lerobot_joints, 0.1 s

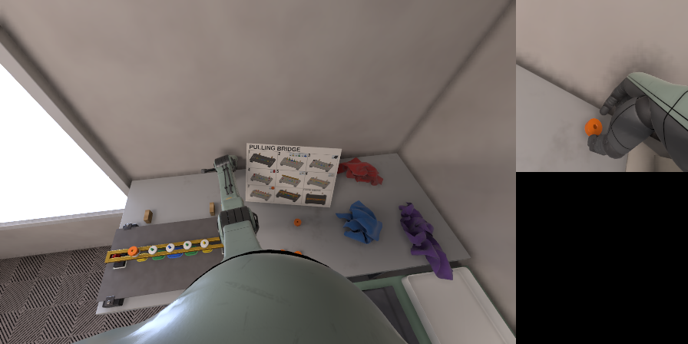R joints -24 36 41 -13 -42 21, 739 284 43, 0 0 -100, 98 18 0, 26, tips 20 25 148, 20 88 150, 8 52 89, -13 48 80. Torso joints 836. Base. Head 10 53. Camera 104 13 948, 60 10 -80, 17 -98 0
{"j1.pos": -24.2, "j2.pos": 36.1, "j3.pos": 41.3, "j4.pos": -12.5, "j5.pos": -41.9, "j6.pos": 20.7, "grip.pos": 23, "thumb_x.pos": 19.7, "thumb_y.pos": 25.0, "thumb_z.pos": 148.1, "index_x.pos": 19.9, "index_y.pos": 88.4, "index_z.pos": 149.5, "middle_x.pos": 8.3, "middle_y.pos": 52.4, "middle_z.pos": 89.4, "ring_x.pos": -13.5, "ring_y.pos": 48.4, "ring_z.pos": 79.7, "t1.pos": 835.5, "forward.pos": 0.0, "left.pos": 0.0, "turn_left.pos": 0.0, "pan.pos": 10.0, "tilt.pos": 52.8}

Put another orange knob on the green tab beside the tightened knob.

{"j1.pos": -24.2, "j2.pos": 38.1, "j3.pos": 34.2, "j4.pos": -14.0, "j5.pos": -36.8, "j6.pos": 22.7, "grip.pos": 19, "thumb_x.pos": 19.6, "thumb_y.pos": 27.5, "thumb_z.pos": 148.1, "index_x.pos": 19.9, "index_y.pos": 85.5, "index_z.pos": 149.5, "middle_x.pos": 8.2, "middle_y.pos": 52.4, "middle_z.pos": 89.4, "ring_x.pos": -13.5, "ring_y.pos": 48.4, "ring_z.pos": 79.8, "t1.pos": 835.6, "forward.pos": 0.2, "left.pos": 0.0, "turn_left.pos": 0.0, "pan.pos": 9.9, "tilt.pos": 52.8}
